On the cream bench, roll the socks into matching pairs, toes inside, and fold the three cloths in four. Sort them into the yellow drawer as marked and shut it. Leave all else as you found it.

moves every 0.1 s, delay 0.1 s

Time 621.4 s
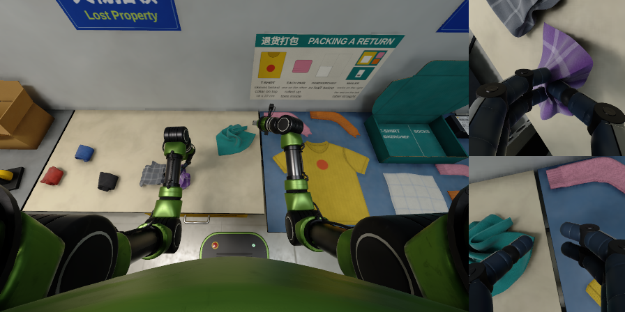C562 R541681390508579561599500486028t500476645i512522646m488522646e557653268 L439704340460584462561555557000t500509645i512496646m488496647e448654263 E500562

L511514512496493504500
L511514512496493504500
L510513512496493504500
L510513512496494504500
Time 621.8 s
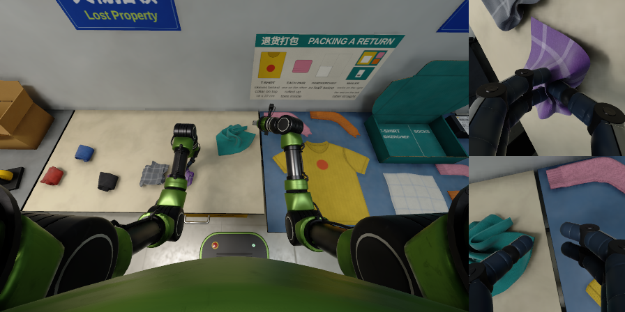C562 R541681390508579561599500486028t500476645i512522646m488522646e557653268 L442709344460579454553561559000t500509645i512496646m488496647e449652272 E500562

L510513512497494503500
L510513513498495503500
L511512512498495502500
L509510510498496502500
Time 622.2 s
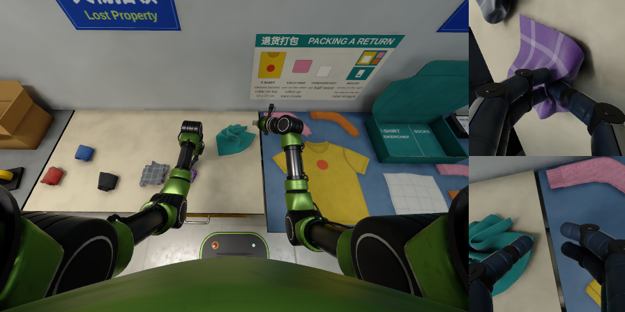C562 R541681390508579561599500486028t500476645i512522646m488522646e557653268 L446714349460575448546566559000t500509645i512496646m488496647e451649281 E500562

L506508508
hold
L502501502500499500500
L501500499
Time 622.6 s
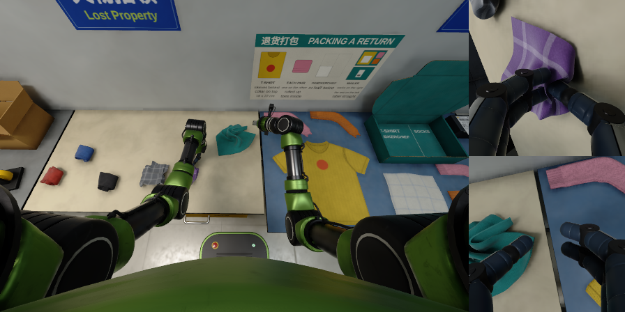C562 R541681389508579561599500486028t500476645i512522646m488522646e557653268 L448717351460574446544568559000t500509645i512496646m488496647e453646287 E500562

hold
hold
hold
L500498500502500498500m500511495
L501497501504500497500t500493496i500503497m500504497
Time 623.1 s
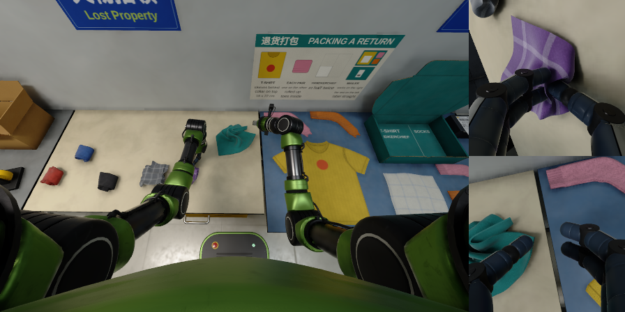C562 R541681389508579561599500486028t500476645i512522646m488522646e557653268 L448717352461574445543567560000t500509645i512496646m488496647e453646287 E500562

L501496501505500496500t500507500i500489500m500489500
L501496501506500497500t500517500i500480500m500480500
L501496501506500496500t500519501i500479500m500478500
L501496501505500496500t500513501i500485501m500485501
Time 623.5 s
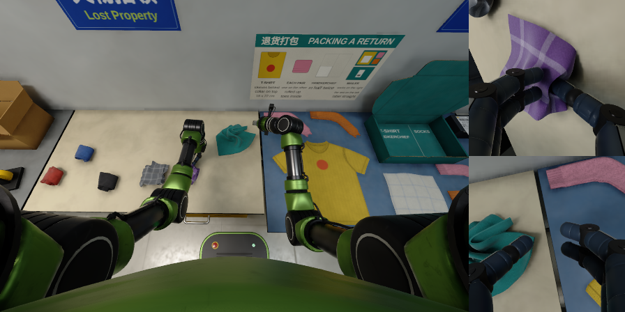C562 R541681389508579561599500486028t500476645i512522646m488522646e557653268 L449716352464579450546562564017t500518645i512484646m488484646e452647284 E500562

L502496502505500496500i500493500m500493500
L502497502505500496500
L502497502505500497500
L502497501505500497500
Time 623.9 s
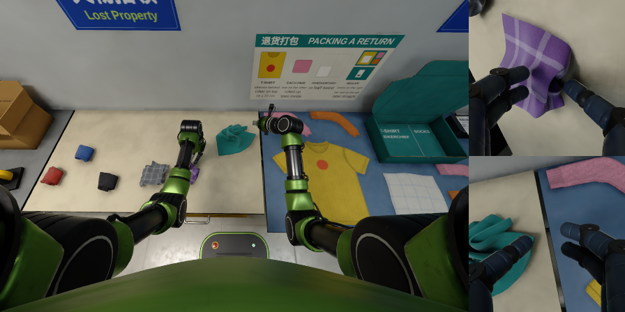C562 R541681390508579561599500486028t500476645i512522646m488522646e557653268 L450715353468583455549555567036t500527645i512474646m488474647e451649281 E500562

L502497502506500496500
L502497501506500496500
L501498501505500496500
L501498501505500497500
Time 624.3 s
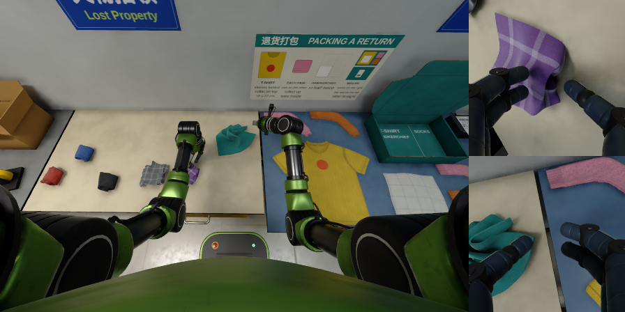C562 R541681390508579561599500486028t500476645i512522646m488522646e557653268 L450714354472588461551548571036t500527645i512474646m488474646e450650278 E500562

hold
L500499499502500499500
hold
hold
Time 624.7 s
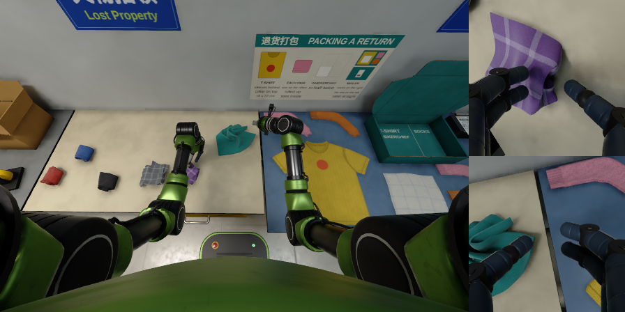C562 R541681390508579561599500486028t500476645i512522646m488522646e557653268 L451714355474590464552544573036t500527645i512474646m488474646e450651276 E500562

hold
L501494501
L502488502
L504480504
L505474504
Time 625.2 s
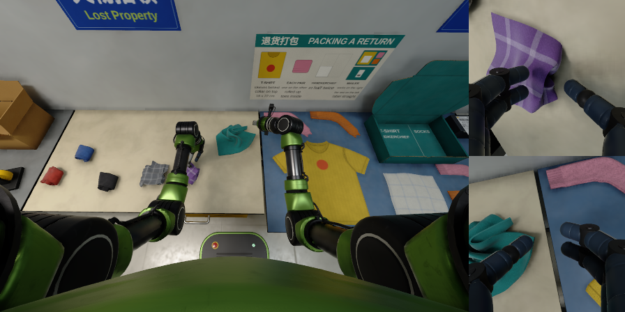C562 R541681390508579561599500486028t500476645i512522646m488522646e557653268 L451712355474590464553544573036t500527645i512474646m488474646e450651276 E500562

L508471506502501498500
L510471506505502496500
L515473507508503493500
L518476507511504491500
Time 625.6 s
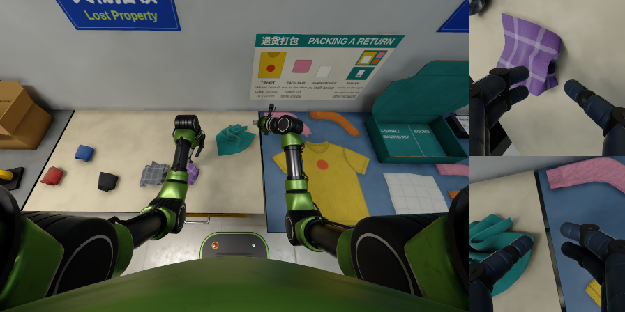C562 R541681390508579561599500486028t500476645i512522646m488522646e557653268 L453703357475591467554541573036t500527645i512474646m488474646e450650277 E500562

L520477507512504490500
L520479507513504490500
L517482506511504491500
L513486504509503493500
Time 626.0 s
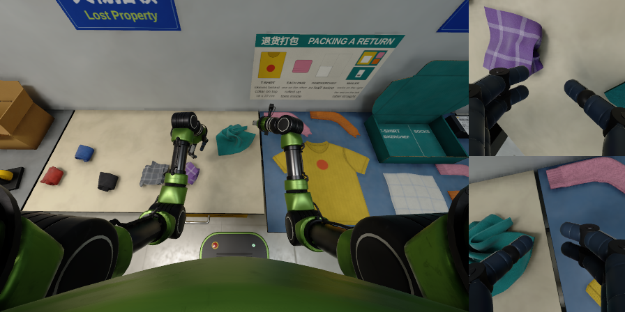C562 R541681390508579561599500486028t500476645i512522646m488522646e557653268 L460695361485597481562524575036t500527645i512474646m488474646e450652273 E500562

L507491503
L503496501
hold
hold
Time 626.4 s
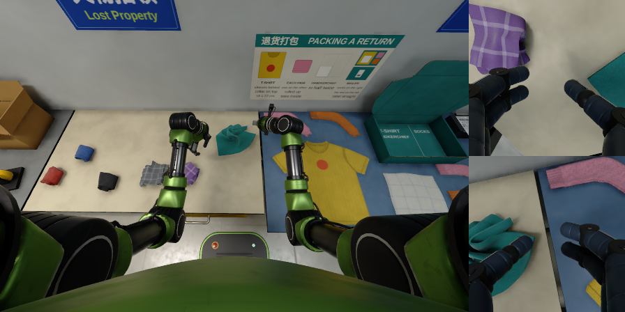C562 R541681390508579561599500486028t500476645i512522646m488522646e557653268 L464692362490599489565515575036t500527645i512474646m488474646e450652271 E500562

R500500499
R500504499e500504501 L500504499e500504501
R500511499e500512501 L500512499e500512501
R500521499e500520501 L500521499e500520501
R500528499e500525500 L500528499e500525500
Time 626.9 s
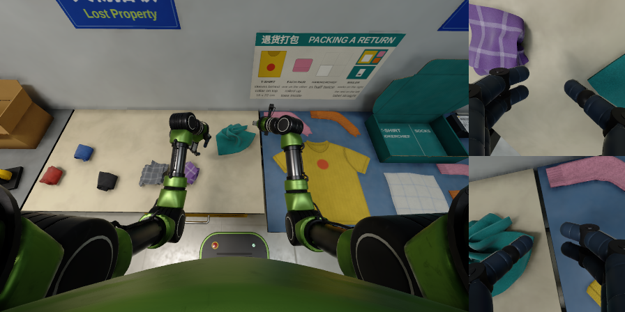C562 R541682390508579561599500486028t500476645i512522646m488522646e557652268 L464692363490599489565515575036t500527645i512474646m488474646e450651271 E500562

R500530499e500526500 L500530499e500526500
R500528499e500526500 L500528499e500526500
R500526499e500525501 L500526498e500526500
R500525499e500525501 L500525499e500525501
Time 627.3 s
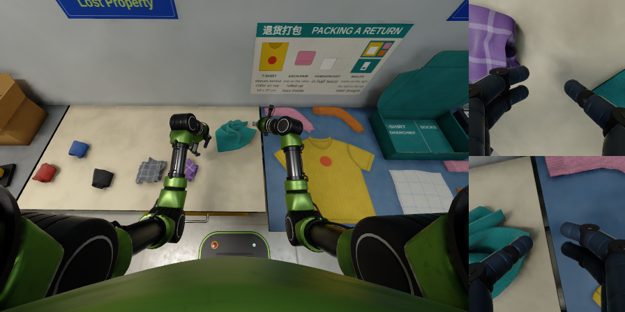C562 R541683390508579561599500486028t500476645i512522646m488522646e557652268 L464693362490599489565515575036t500527645i512474646m488474646e450651271 E500562

R500521499e500525502 L500521499e500525502
R500513499e500520502 L500513499e500520503
hold
hold
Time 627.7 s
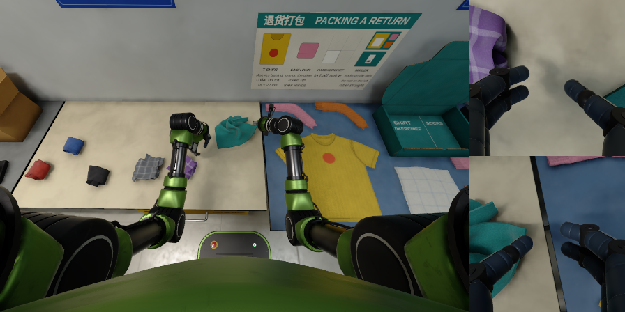C562 R541682390508579561599500486028t500476645i512522646m488522646e557652268 L464692362490599489565515575036t500527645i512474646m488474646e450652271 E500562

hold
hold
R499500499498499501500t500498500i500503500m500503500 L503499501501500499500t500499500i500501500m500501500
R499501501496498503500t500495500i500506500m500506500 L506498504t500497500m500502500
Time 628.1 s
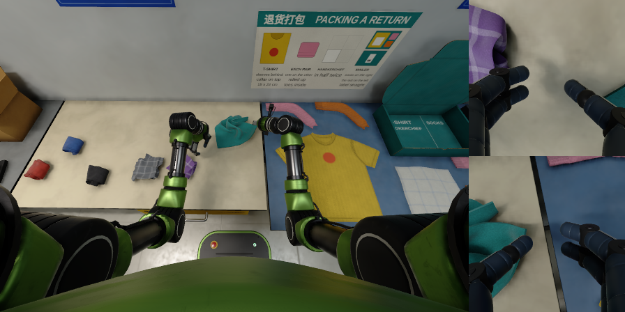C562 R541681390508579561599500486028t500476645i512522646m488522646e557653268 L464691362490599489565515575036t500527645i512474646m488474646e450652271 E500562

R498502502494497506500t500495500 L511497507502499498500t500493498i500504499m500505499
R498504503491496508500 L514496509502499498500t500500501i500501500m500501500
R497505503490496509500 L516496509503499498500t500502500
R497504504489495509500 L516495510503499498500i500499501
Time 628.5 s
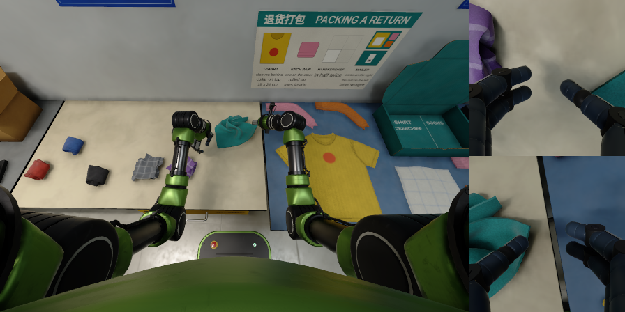C562 R540683390500584554599506490039t500471645i512528646m488527646e558652272 L468691365493599491564512576030t500524645i512476646m488476646e451652272 E500562

R497505504489495510500 L516496509503499498500
R496504504489495510500 L516496510503499497500
R496504504489495510500 L516496510503499497500
R496504504489495509500 L516497510503499498500
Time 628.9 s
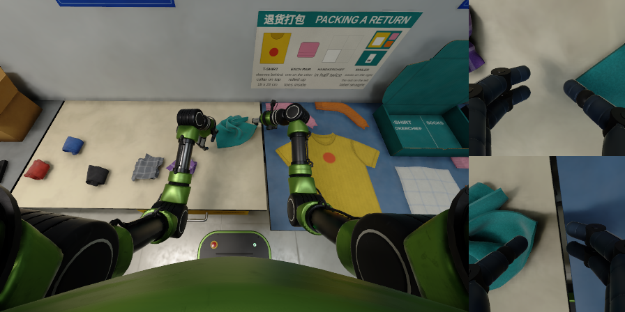C562 R538685392487590542598517494039t500471645i512528646m488528646e559649280 L473689369495600494564507577034t500526645i512475647m488476646e452651275 E500562

R497505503489496509500 L517499509502499498500
R497505503489496509500 L517501509502499498500
R497505503489496509500 L517502509
R496505504489495509500 L516503509502499499500
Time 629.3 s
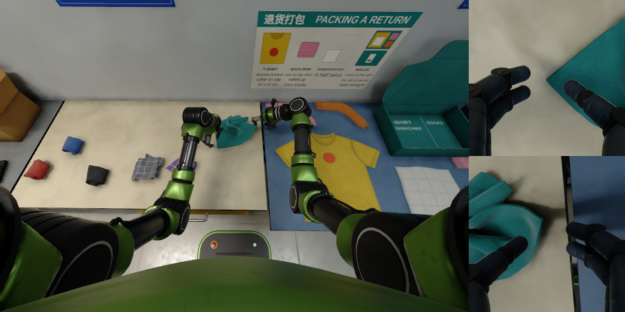C562 R537687393475592529596528496040t500471645i512528646m488528646e561645289 L480689373498600497563504578034t500526645i512475647m488476646e453650277 E500562

R496505504489495510500 L516503509502499499500
R496505504489495510500 L515504508502499499500
R496505504489495510500 L516504508502499498500
R496505504489495509500 L515504507
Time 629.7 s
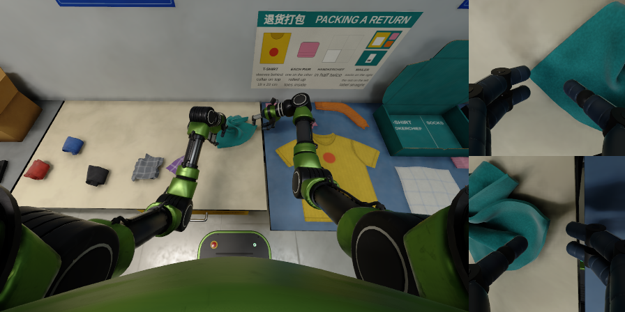C562 R535689394462591514592539497040t500471645i512528646m488528646e563639298 L485691376499600498562502578034t500526645i512475647m488476646e455649279 E500562

R497504503491496508500 L513503507
R498502502493497506500 L510502505501500499500
L506501503
R499499499
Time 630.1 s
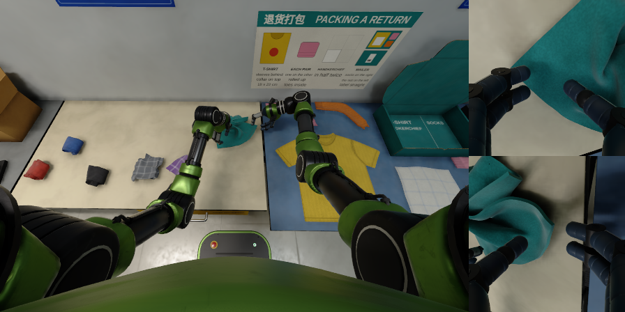C562 R534691395453588502588547497040t500471645i512528646m488528646e565631308 L490692378500600500562500579034t500526645i512475647m488476646e457648281 E500562

hold
hold
hold
hold
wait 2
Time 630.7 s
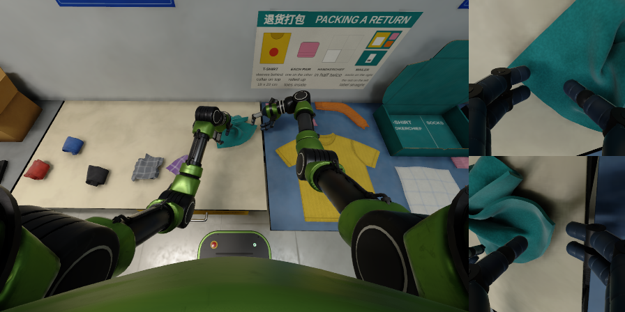C562 R534691395453588502588547497040t500471645i512528646m488528646e566630310 L490692379501600500562500579034t500526645i512475647m488476646e457648282 E500562

R499499498
hold
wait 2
R499501499 L500501499
R498504499 L500503499
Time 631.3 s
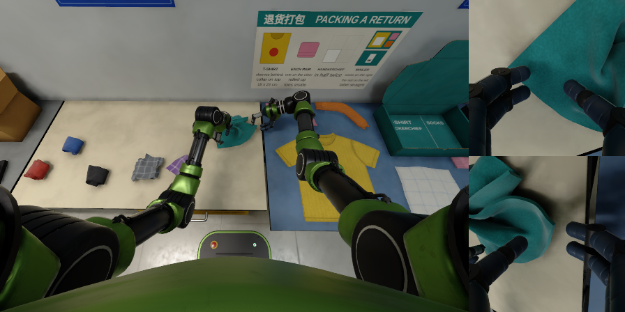C562 R534691395453588502588547497040t500471645i512528646m488528646e566630310 L490692379501600500562500579034t500526645i512475647m488476646e457648282 E500562

R496507499 L500505499
R495509499 L500506499
R492510498 L500507499
R490508499 L500508499
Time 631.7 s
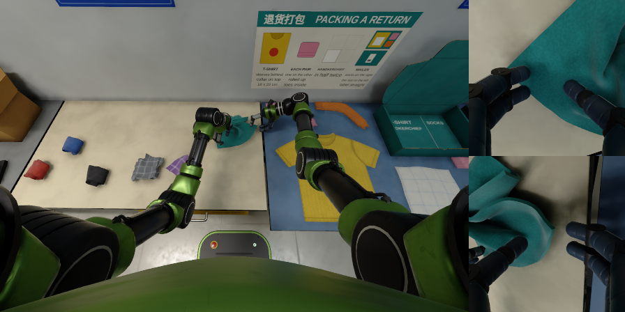C562 R532694395453588502588547497040t500471645i512528646m488528646e565629311 L490694379501600500562500579034t500526645i512475647m488476646e457648281 E500562

R487505499 L499508499
R486502499 L499508499
R487501499 L499506499
R490500499 L500504499
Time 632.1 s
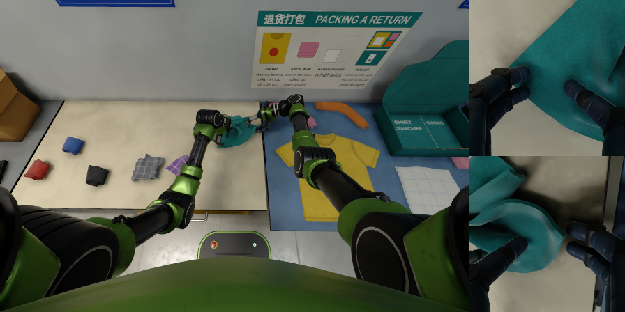C562 R528696395453588502588547497040t500471645i512528646m488528646e564629311 L490697379501600500562500579034t500526645i512475647m488476646e457648281 E500562

L500502499
hold
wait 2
R499499498t500505500i500496500m500496500
hold
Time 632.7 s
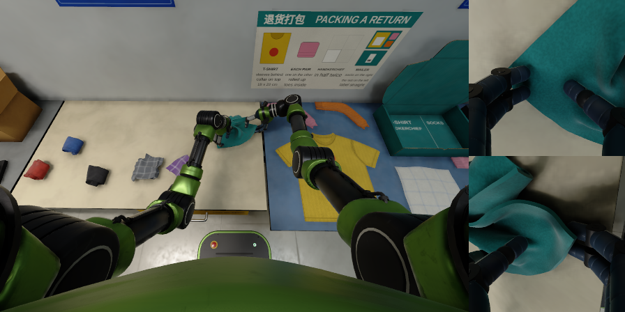C562 R526696396453588502588547497040t500471645i512528646m488528646e562629311 L490698379501600500562500579034t500526645i512475647m488476646e457648281 E500562

Ri500496500m500496500
Rt500504500i500496500m500496500
Rt500504500i500496500m500496500
Rt500504500i500496500m500496500
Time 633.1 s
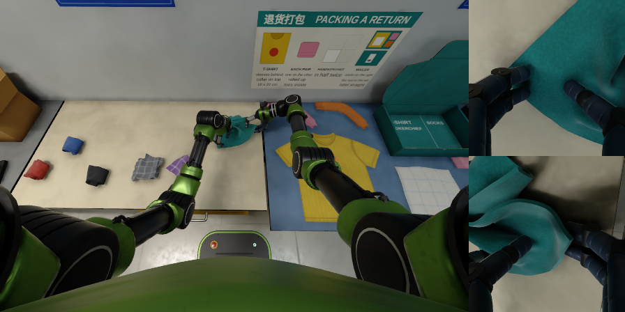C562 R526696395453588502588547497030t500476645i512524646m488524646e562629311 L490698379501600500562500579034t500526645i512475647m488476646e457648281 E500562

Rt500504500i500496500m500496500
Rt500504500i500496500m500496500
R500499499t500504500i500496500m500496500
Rt500504500i500496500m500496500
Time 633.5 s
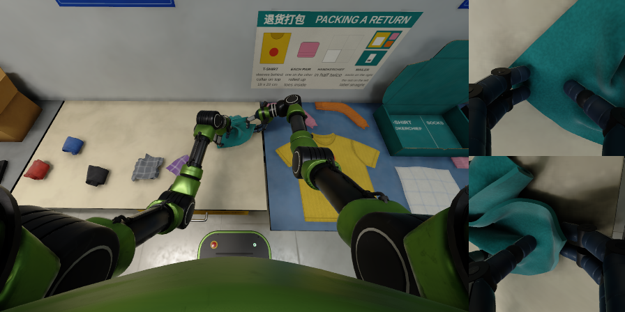C562 R526696395453588502588547497021t500481645i512519646m488519646e562629311 L490698379501600500562500579034t500526645i512475647m488476646e457648281 E500562

Rt500504500i500496500m500496500
Rt500504500i500496500m500496500
Rt500504500i500496500m500496500
Rt500504500i500496500m500496500
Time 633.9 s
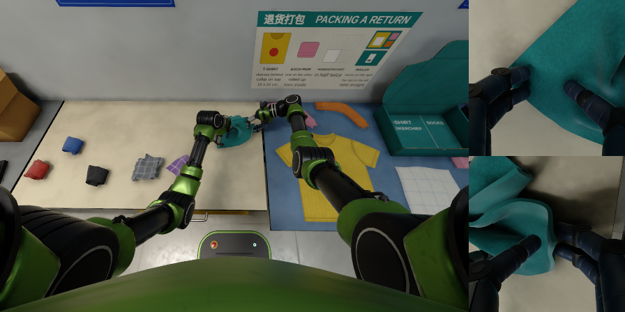C562 R526696395453588502588547497012t500486645i512515646m488515646e562629312 L490698379501600500562500579034t500526645i512475647m488476646e457648281 E500562

Rt500504500i500496500m500496500
Rt500504500i500496500m500496500
Rt500504500i500496500m500496500
Rt500504500i500496500m500496500
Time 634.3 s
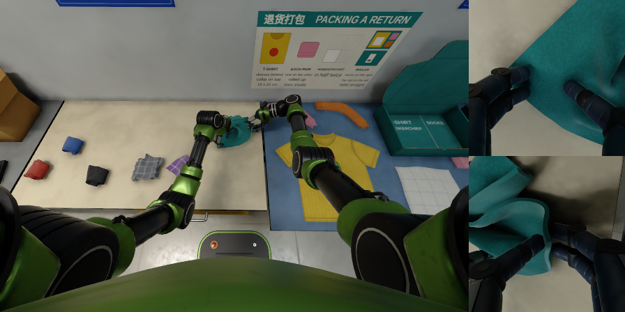C562 R526696395453588502588547497003t500490645i512510646m488510646e562629312 L490698379501600500562500579034t500526645i512475647m488476646e457648281 E500562

Rt500505500i500496500m500496500
Rt500505500i500495500m500495500
Rt500506500i500495500m500494500
Rt500502499i500493499m500493499
Ri500492499m500492499
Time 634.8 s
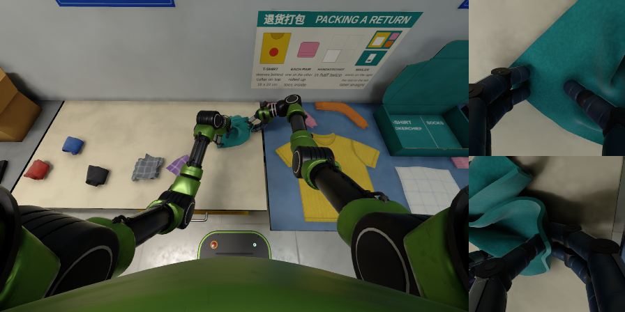C562 R526696395453588502588547497000t500493647i512508648m488508648e562629312 L490698379501600500562500579034t500526645i512475647m488476646e457648281 E500562

Rt500514493i500489495m500489495
Rt500525487i500483491m500483491
Rt500532481i500478487m500478487
hold
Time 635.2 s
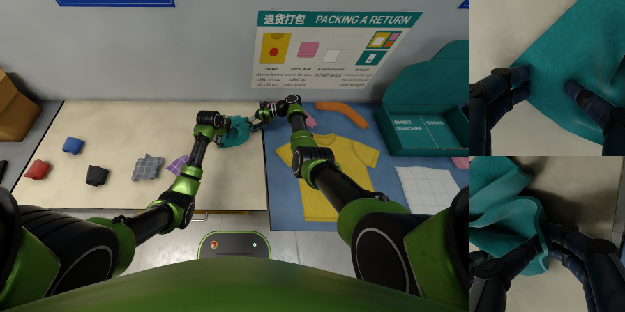C562 R526696395453588502588547497000t500493647i512505647m488506648e562629312 L490698379501600500562500579034t500526645i512475647m488476646e457648281 E500562

R499500499i500479488
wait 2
R499499498
R499500498
hold
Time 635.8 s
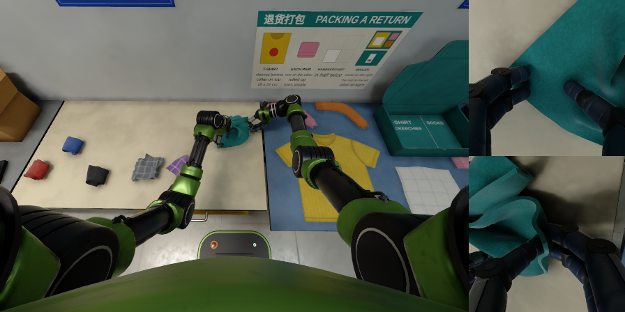C562 R526696396453588502588547497000t500494646i512505647m488505647e562628312 L490698379501600500562500579034t500526645i512475647m488476646e457648281 E500562

hold
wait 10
L500500499
L500501499
L500503499
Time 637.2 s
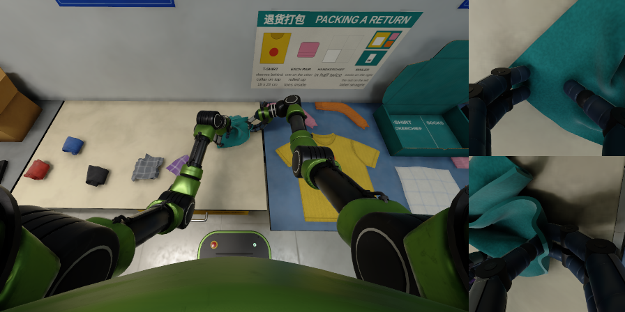C562 R526697395453588502588547497000t500494646i512505647m488505647e562628312 L490698379501600500562500579034t500526645i512475647m488476646e457648281 E500562

L499503499
L499504499
hold
hold
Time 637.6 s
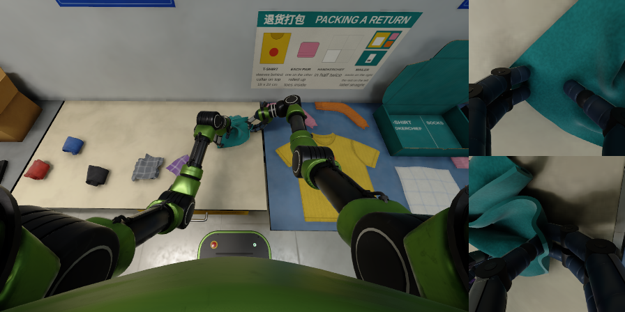C562 R526697396453588502588547497000t500494646i512505647m488505647e562628312 L490699379501600500562500579034t500526645i512475646m488476646e457648281 E500562

L500503499
hold
Lt500500501m500499501
hold
Lm500499501
Lt500495500i500505500m500505500
Lt500494500
L499502498
Lt500494500i500504500m500505500
